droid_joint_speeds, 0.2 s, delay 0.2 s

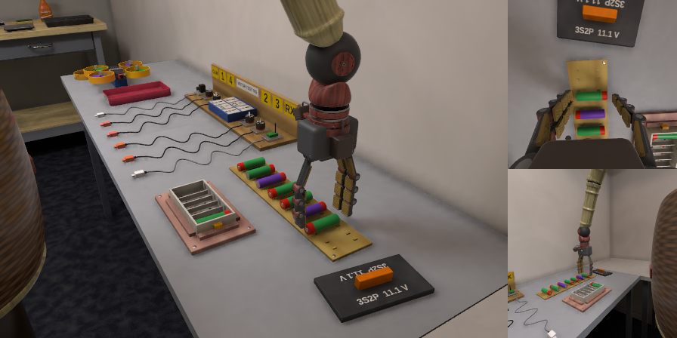R joints 28 54 28 71 0 27 74, 591 -303 47, 0 0 -100, -97 22 1, 83. Torso joints 404. Camera 96 -689 463, 58 67 -47, 75 -66 -3

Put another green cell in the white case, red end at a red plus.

[0.00, 0.00, 0.00, 0.00, 0.00, 0.00, 0.00, 0.37, 0.000]
